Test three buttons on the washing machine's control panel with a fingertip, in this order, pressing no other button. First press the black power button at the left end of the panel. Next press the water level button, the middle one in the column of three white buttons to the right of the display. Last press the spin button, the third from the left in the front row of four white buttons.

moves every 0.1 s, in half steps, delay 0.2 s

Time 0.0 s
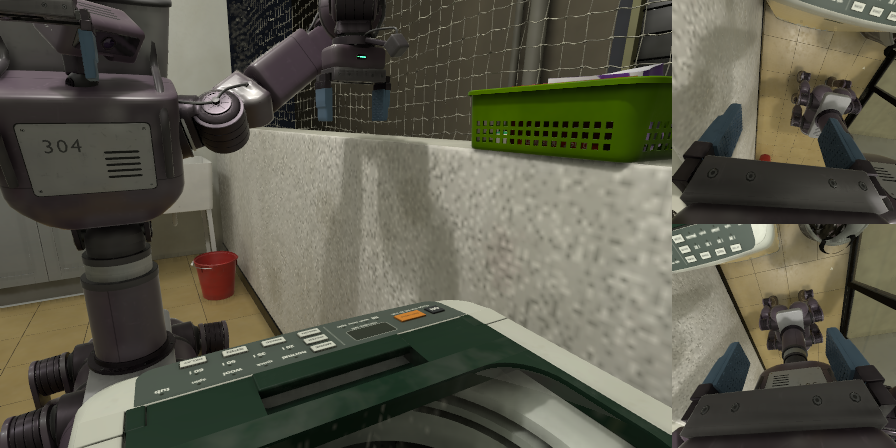C515 R417488369500600500409501458094e341458328 L509500423500600499410500457094e503448510

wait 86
L515512478492500497460
L531524454485500493460
L547540430476500489460
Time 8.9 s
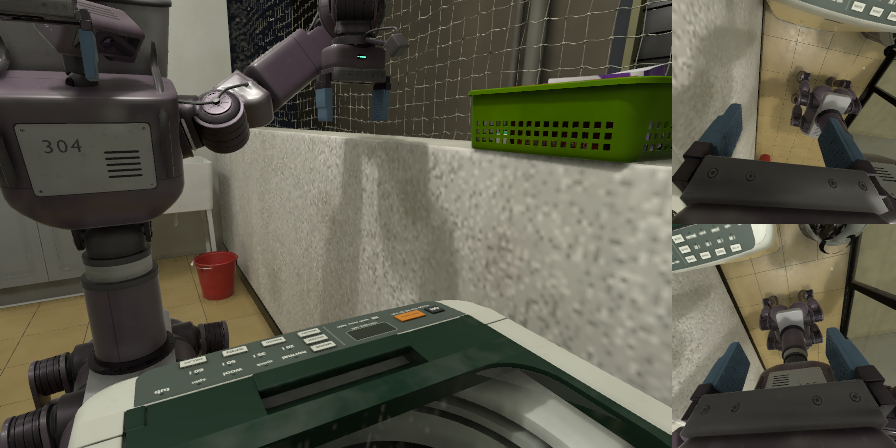C515 R416488369500600500409501458094e341458328 L510501422501600498410500457094e504448509

L557548418472500488460
L559556414471500487460
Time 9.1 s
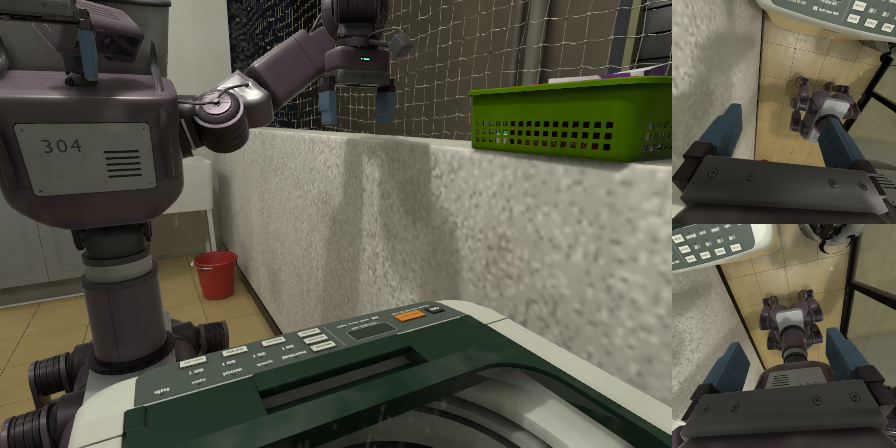C515 R417488369500600500409501458094e341458328 L514505415505599490410500457075e508451506

L556560417471500487460
L548558429473500487460
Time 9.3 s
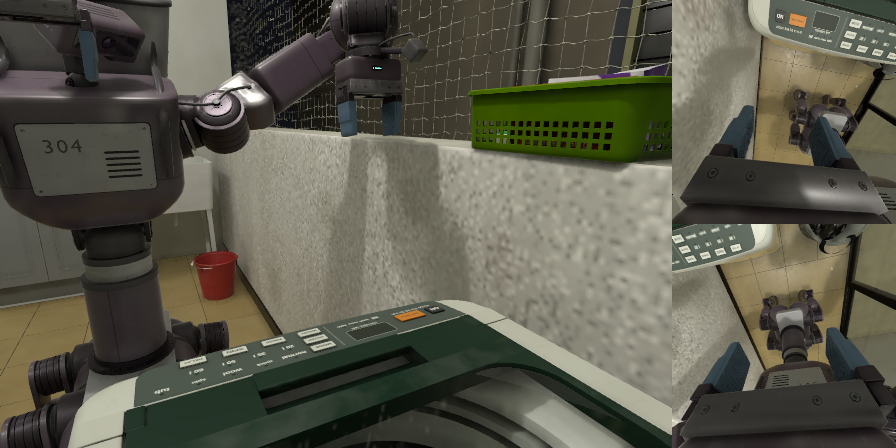C515 R417488369500600500409501458094e341458328 L519509409508598483410500456054e513456502

L538548444479500490468
L522528468486500494500
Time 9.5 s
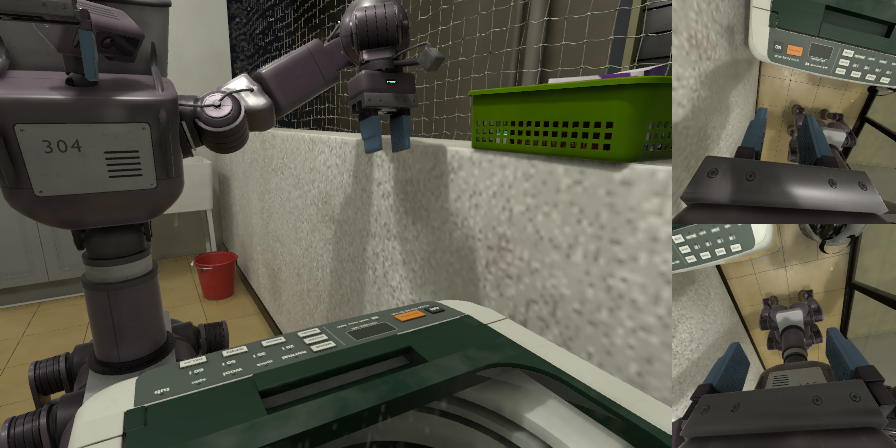C515 R417488369500600500409501458094e341458328 L526517399513595472410500457018e518461498

hold
hold
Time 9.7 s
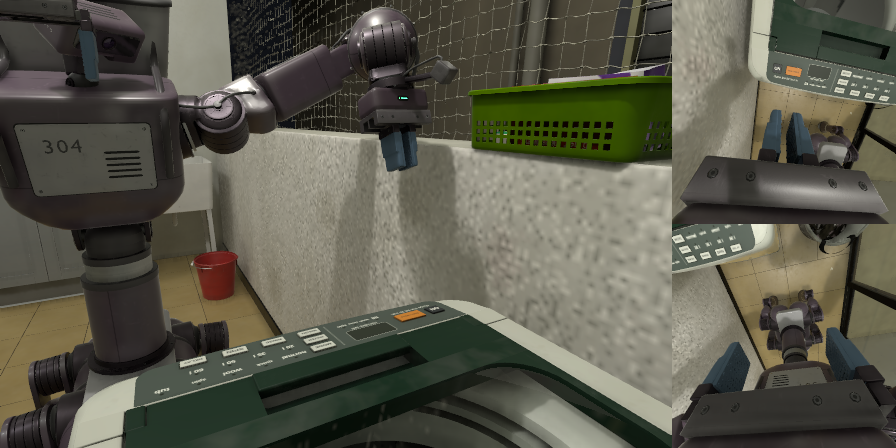C515 R417488369500600500409501458094e341458328 L528520396515593468410500457000e520463496

hold
hold
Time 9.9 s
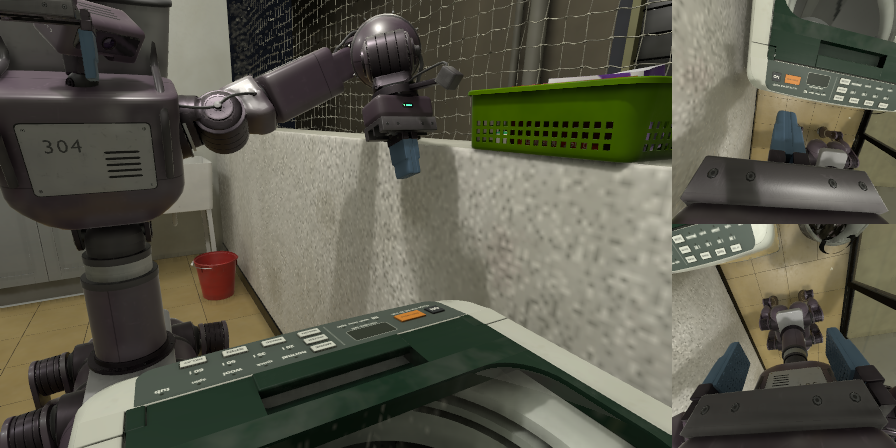C515 R416488369500600500409501458094e341458328 L528520395516593466410500457000e520463496

L500502500
L501504499
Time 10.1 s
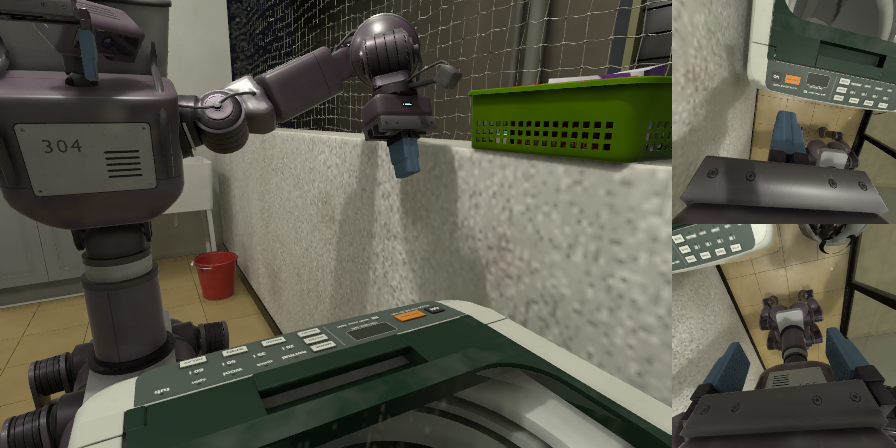C515 R416488369500600500409501458094e341458328 L528520395516593466410500457000e520463496

L507510496499500499500
L514522492497498500500
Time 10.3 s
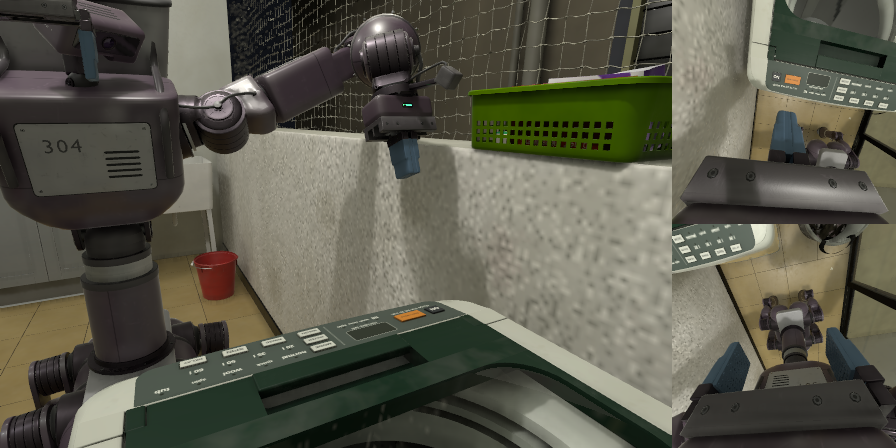C515 R417488369500600500409501458094e341458328 L528520395516593466410500457000e520463496

L522534488496496501500e514524492
L524542485493494501500e517532489
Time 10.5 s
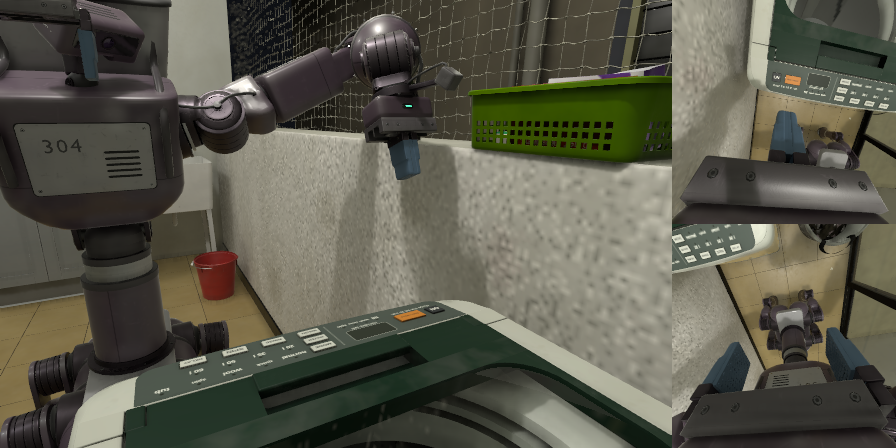C515 R416488369500600500409501458094e341458328 L530522395516592466410500456000e521464496

L526550481492494500500
L526558478494496500500
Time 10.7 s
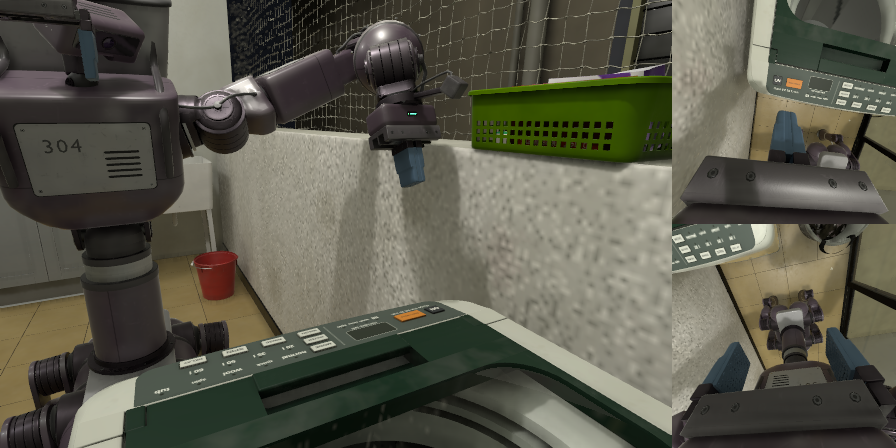C515 R417488369500600500409501458094e341458328 L532527393516592464411498454000e523468495

L525566477496496498500
L522570474496498498500
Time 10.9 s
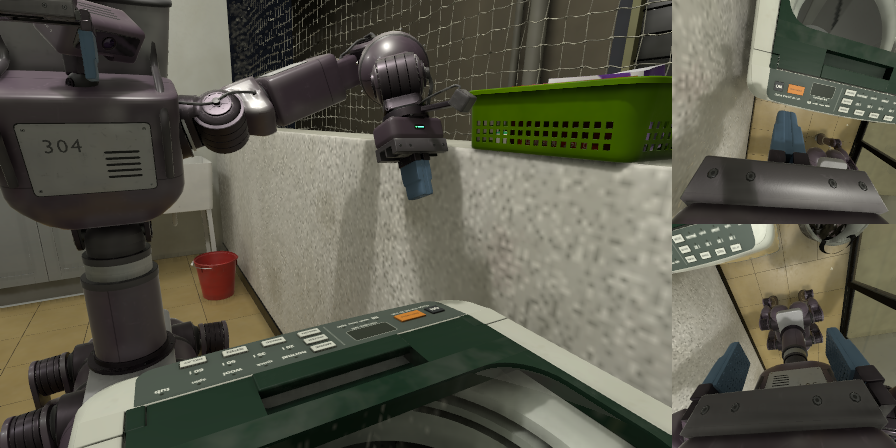C515 R417488369500600500409501458094e341458328 L534531392517591462412497453000e524471493

L516570474494500497500e519534468
L512568472e516524465
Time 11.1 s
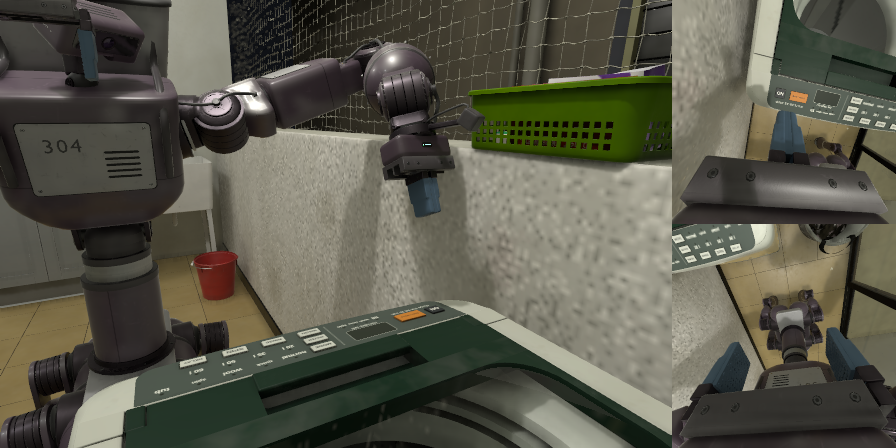C515 R417488369500600500409501458094e341458328 L537538389518591462412497452000e527475490

L508566470496502496500
L504570472499504496500
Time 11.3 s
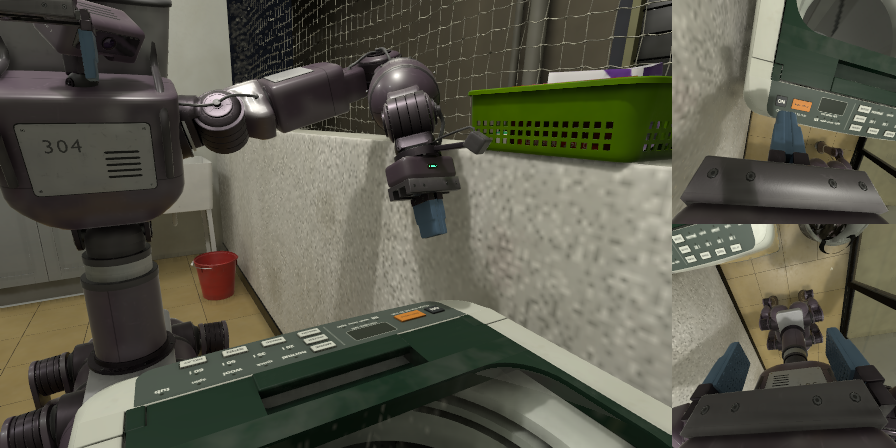C515 R417488369500600500409500458094e341458328 L539544387518590460412497452000e528478487

Re501500501 L505560479499506496500e511520468
L500544486499506496500e509510475
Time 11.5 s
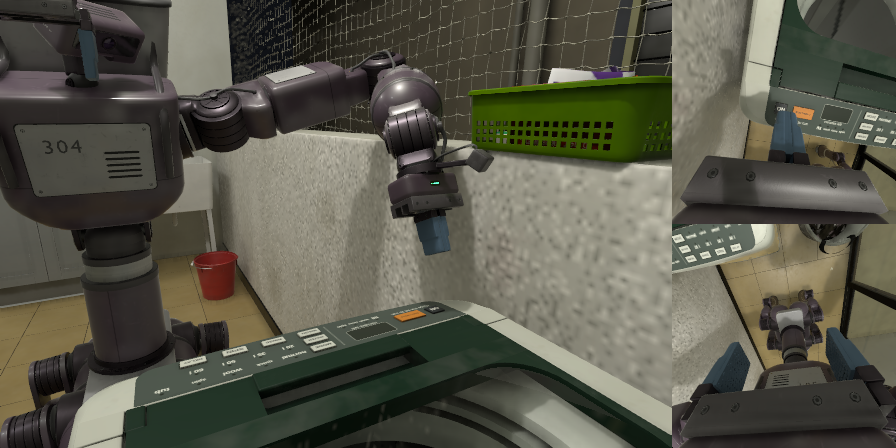C515 R416488369500600500409501458094e341459327 L539551384519589459412498453000e530481483

L497532489e506504475
L497526491500502497500
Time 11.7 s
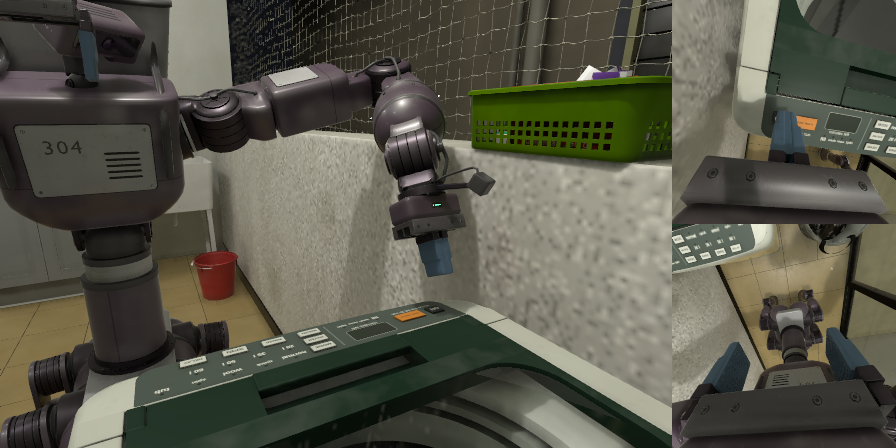C515 R417488369500600500409500458094e341458328 L540557382519589458411499455000e531482480

L500516492
hold
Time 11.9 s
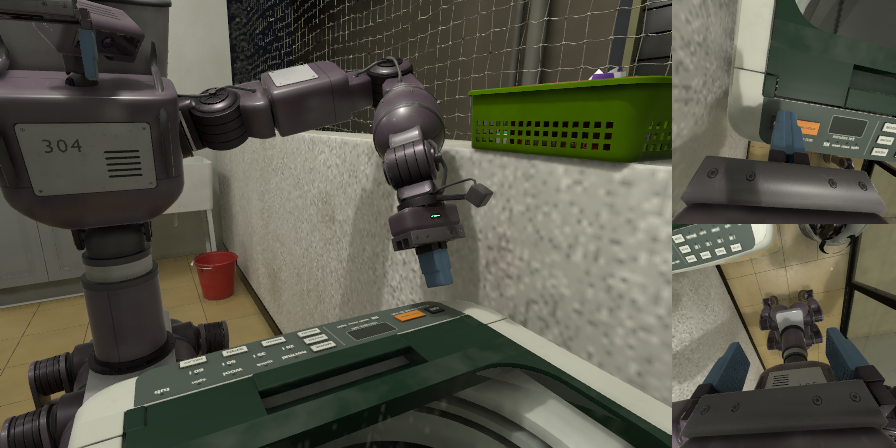C515 R416488369500600500409501458094e342459327 L539560381520588458410500456000e531483478

hold
hold
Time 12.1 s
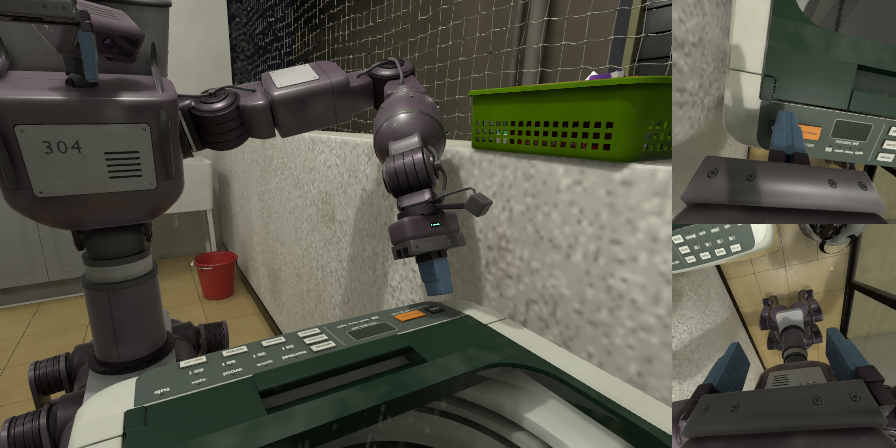C515 R417488369500600500409501458094e342459327 L539561380521588458410500457000e532483477

hold
hold
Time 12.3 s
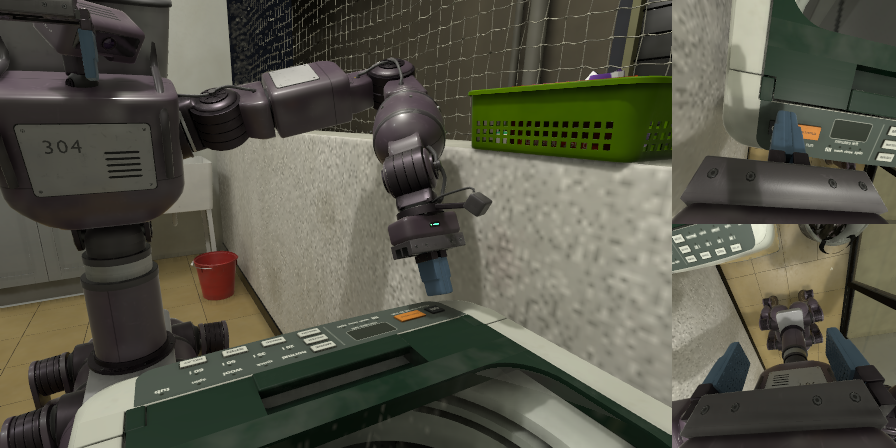C515 R416488369501600500409501458094e341459327 L539561380521588458410500457000e531483477

hold
hold
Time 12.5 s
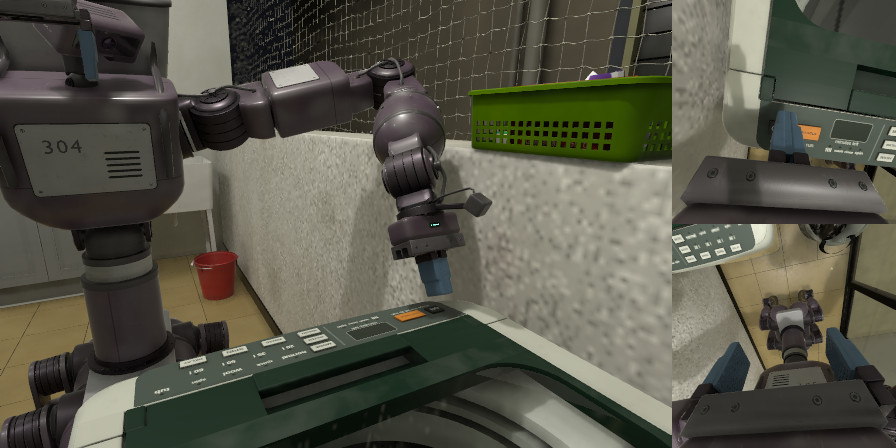C515 R417488369500600500409501458094e342459327 L539562380521588458410500457000e532483477

L504522502
L507542502501502501500
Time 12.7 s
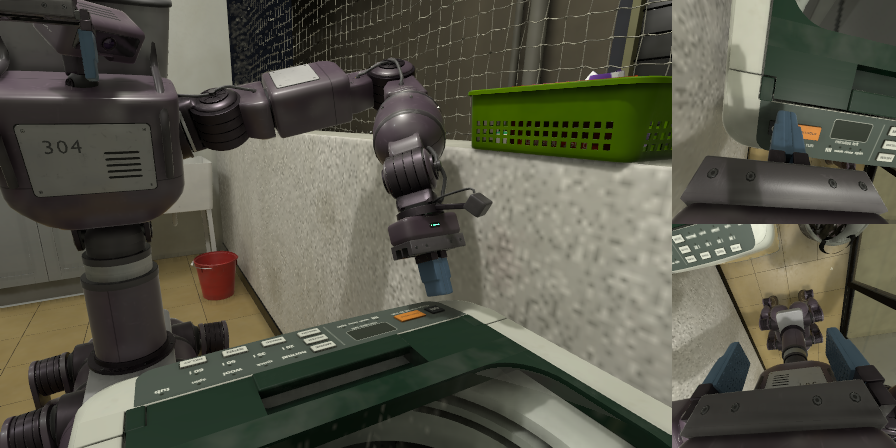C515 R416488369500600500409501458094e342459327 L539561380521588458410500457000e531483477

L507546502
L506528497
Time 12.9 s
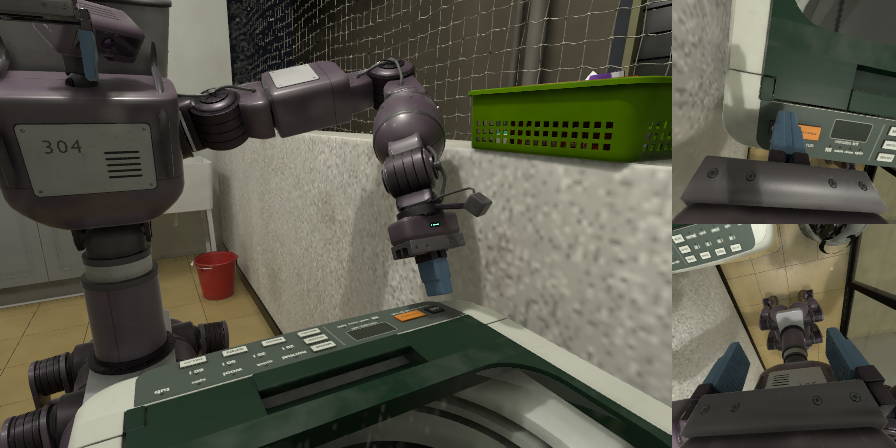C515 R416488369500600500409501458094e342459327 L540564380521588458410500457000e532485476

L503518500
hold
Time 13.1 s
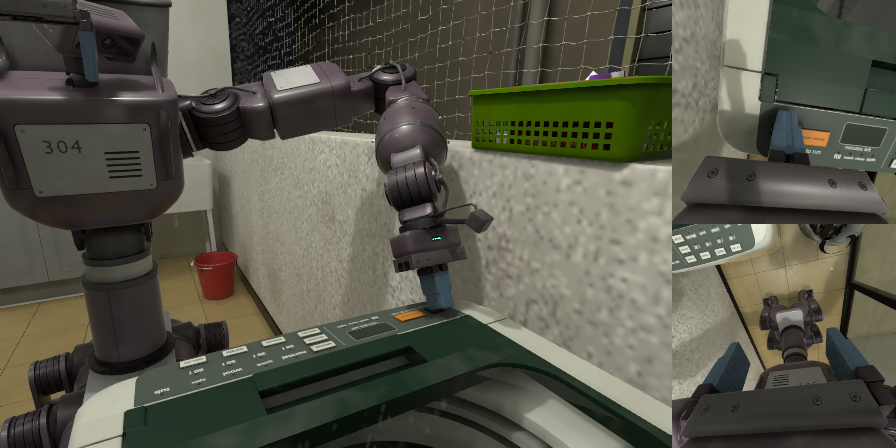C515 R416488369501600500409501458094e341459327 L540567380520588458409500457000e532486475

L501504501
L496488501
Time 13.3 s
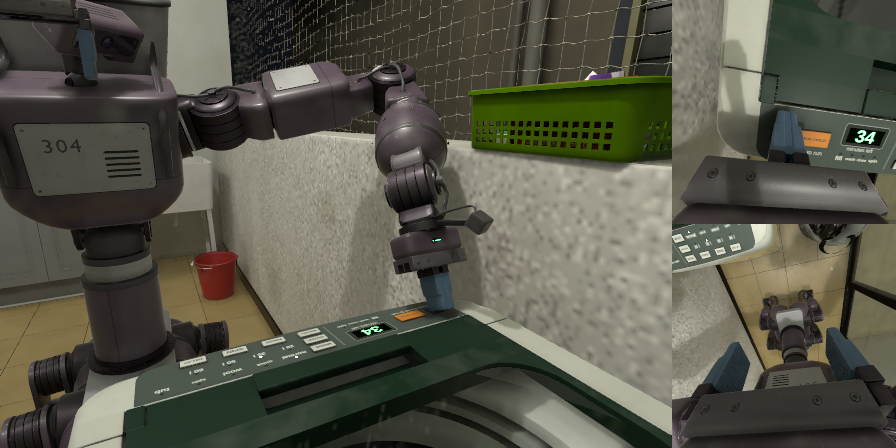C515 R416488369501600500409501458094e341459327 L540567380520588458409500457000e532486475

L470474492
L441466479
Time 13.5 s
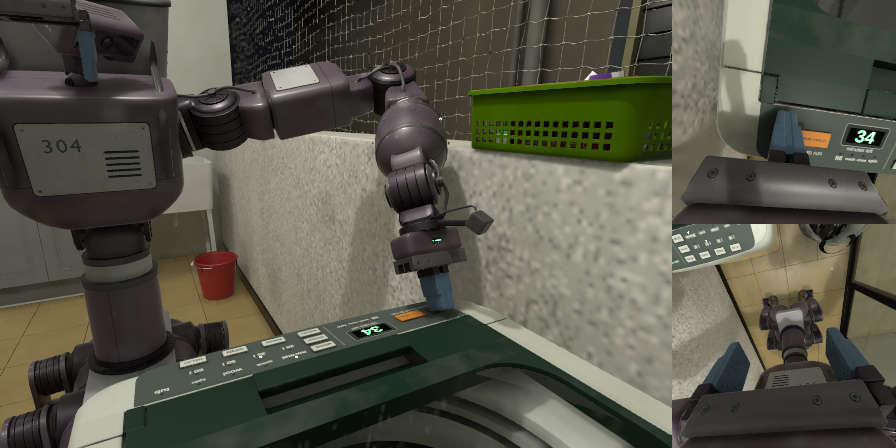C515 R416488369500600501409501458094e342459327 L540567380520589458410500457000e532485476

L416474467
L406486459
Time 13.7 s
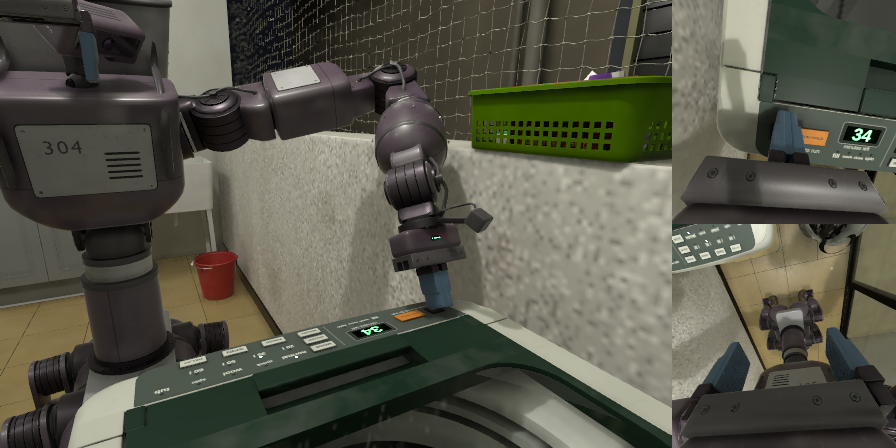C515 R417488369500600500409500458094e342459327 L537564379520589458410500457000e532485475

L403494457e506518442
L401496456e504520435
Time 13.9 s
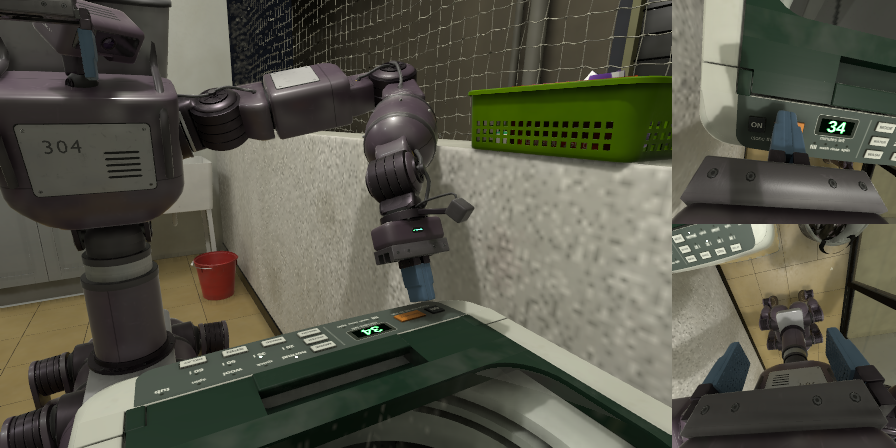C515 R417488369500600500409501458094e342459327 L525562374520589458410500457000e533487471

L401498456e502524426
L403506457
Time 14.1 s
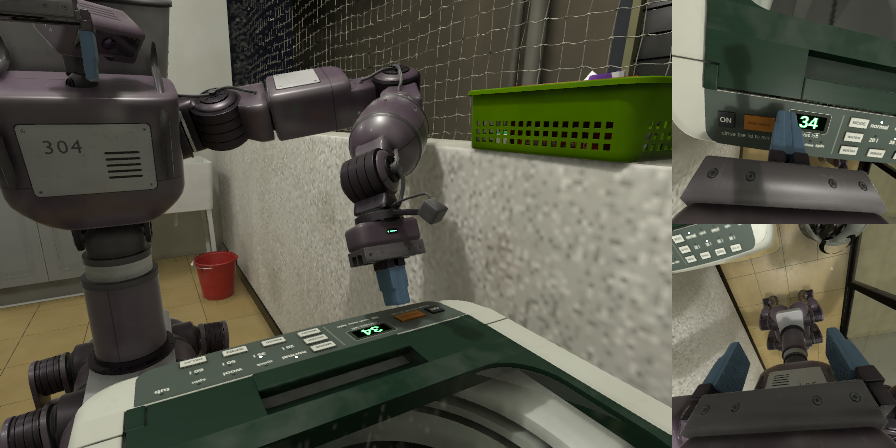C515 R417488369500600500409500458094e341458327 L516561370520589458410500457000e533488465

L419512461
L434514469
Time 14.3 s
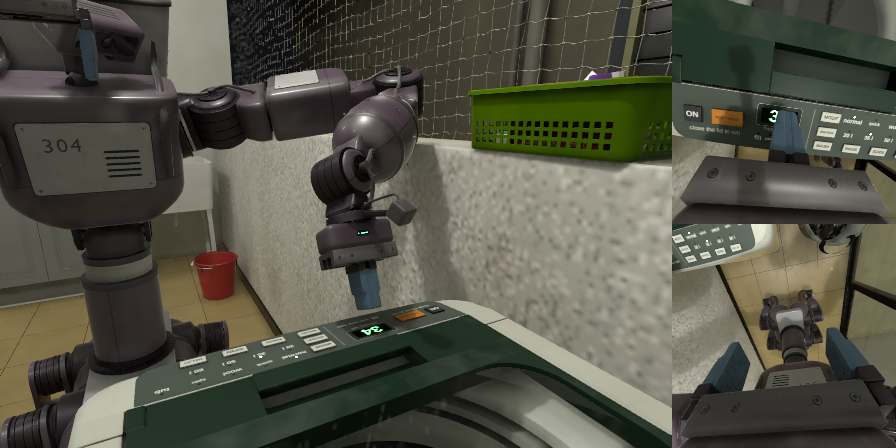C515 R416488369500600500409500458094e341459327 L506562365520589458410500457000e533491457

L462510483
L485510493
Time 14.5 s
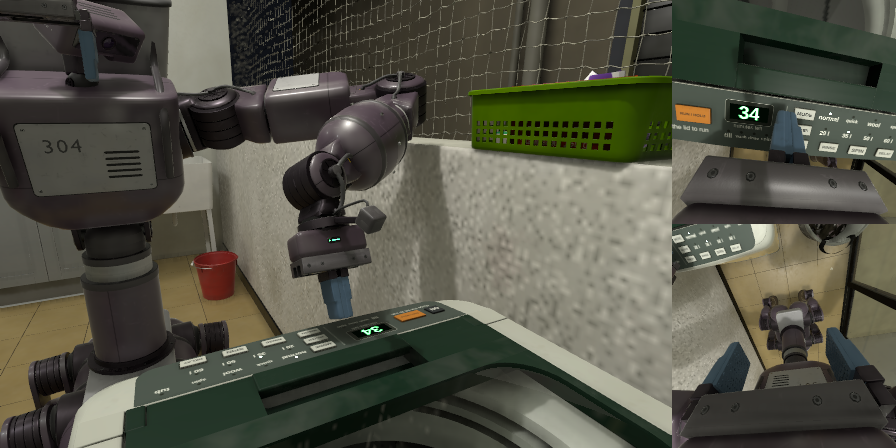C515 R417488369500600501409500458094e342459327 L500563362520589458410500457000e533495450

hold
hold
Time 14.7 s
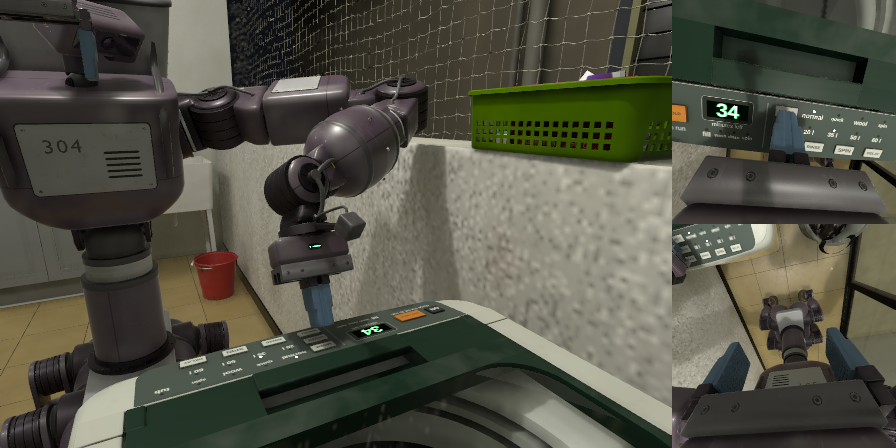C515 R416488369500600500409501458094e341458327 L497564361520589458410500457000e533496448

hold
hold
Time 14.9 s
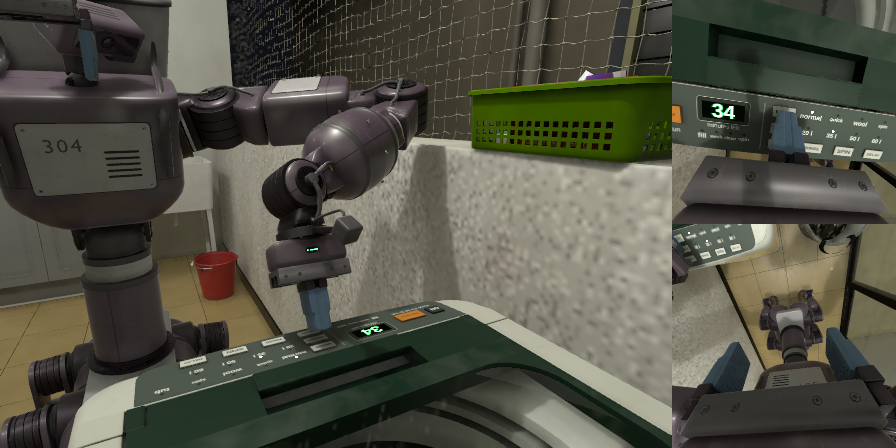C515 R417488369500600500409501458094e341459327 L497565360520589458410500457000e533496448

hold
hold
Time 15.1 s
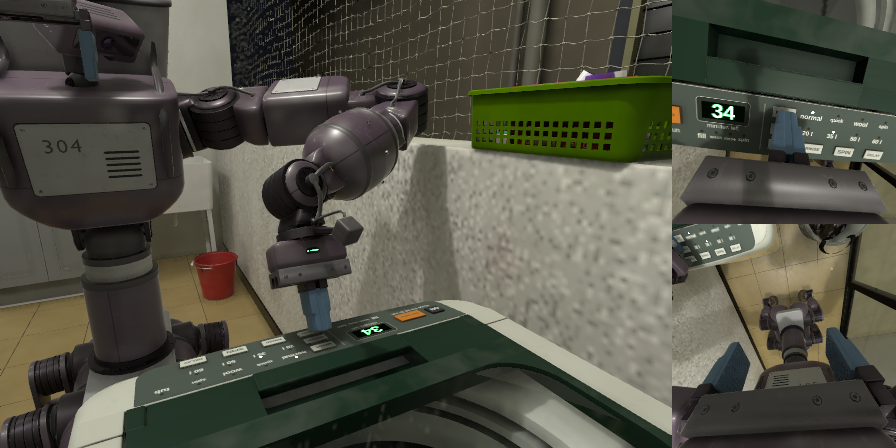C515 R416488369500600500409501458094e341459327 L497564361520589458410500457000e533496448

L501502501
L501502501
